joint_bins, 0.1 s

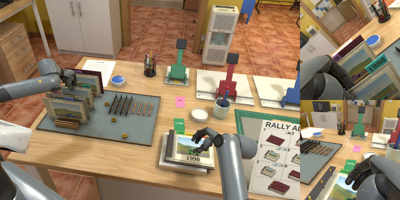R joints 34 61 -21 99 95 -64 17, 613 -215 135, -21 53 -82, 93 36 -1, 37, tips 17 20 123, 26 73 124, 6 73 125, -13 40 67. L joints 32 91 -36 108 58 -59 58, 611 453 152, 6 3 -100, -93 -36 -7, 0, tips 17 -40 122, 24 -55 125, 6 -56 124, -13 -40 64. Torso joints 555. Base. Camera 12 -329 870, 66 37 -65, 50 -86 3

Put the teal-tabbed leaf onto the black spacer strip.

128 128 128 128 128 128 128 94 128 129 128 128 127 128 128 128 128 128 128 128 128 128 128 128 128 128 128 0 128 128 128 128 128 128 128 128 128 128 128 127 128 128 128 128
